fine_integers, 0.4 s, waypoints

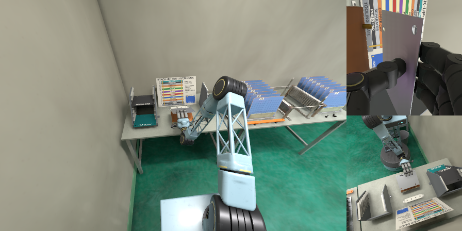R 833 40 138, 100 2 6, -6 0 100, 0, tips 0 -8 173, 30 10 178, 0 10 178, -30 10 177. Base. Head -6 43. Camera 23 194 876, 73 -8 -68, -11 -99 0
83305,3956,13798,11585,11783,12487,0,0,-825,17307,3034,1024,17810,0,999,17767,-3034,970,17732,0,0,0,-1104,7509

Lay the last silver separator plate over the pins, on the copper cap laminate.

83678,4331,13203,11522,11798,12503,0,0,1134,16299,3034,-875,16810,0,-701,16867,-3034,-631,16932,7,-1,0,-1094,7516
